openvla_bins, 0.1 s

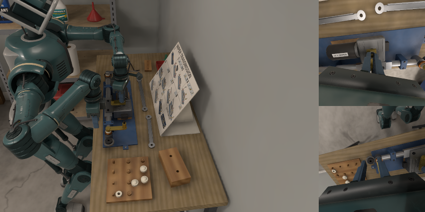R -256 65 1106, -4 76 64, -13 -64 75, 32. L -179 -35 1305, -4 76 65, -18 63 -75, 8. Base. Camera 928, 4 -76 -65

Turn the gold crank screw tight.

128 128 128 128 128 128 74 128 128 128 127 161 156 0 128 128 128
